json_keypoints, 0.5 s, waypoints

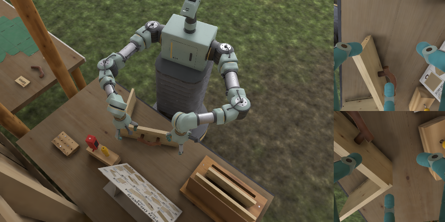R 604 -124 972, -1 2 -100, 48 -88 -3, 90, tips 0 -53 147, 46 26 146, -46 26 146. L 557 175 976, 1 0 -100, 87 50 1, 89, tips 0 53 147, 45 -26 146, -45 -26 147. Base. Camera 1054 302 2141, -48 -20 -86, -41 91 2
{"right": {"points": [605.7, -126.3, 1092.3, 577.5, -75.5, 973.8, 630.7, -171.8, 970.9], "thumb": [0.0, -53.2, 146.5], "index": [46.2, 26.3, 146.3], "middle": [-45.6, 26.4, 146.2]}, "left": {"points": [556.3, 174.9, 1095.7, 604.5, 202.1, 976.1, 509.9, 147.4, 975.4], "thumb": [0.0, 52.9, 146.9], "index": [45.3, -26.5, 146.3], "middle": [-45.4, -26.4, 146.7]}, "base": [0.0, 0.0, 0.000]}

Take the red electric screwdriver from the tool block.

{"right": {"points": [554.5, -171.9, 1066.3, 592.2, -100.4, 961.9, 641.4, -198.5, 970.5], "thumb": [0.0, -52.7, 146.4], "index": [45.9, 26.2, 146.3], "middle": [-45.5, 26.3, 146.2]}, "left": {"points": [556.0, 174.7, 1095.2, 604.3, 201.8, 975.6, 509.8, 147.3, 974.8], "thumb": [0.0, 53.1, 146.9], "index": [44.9, -26.4, 146.7], "middle": [-45.0, -26.5, 146.6]}, "base": [-0.2, 0.1, 0.000]}
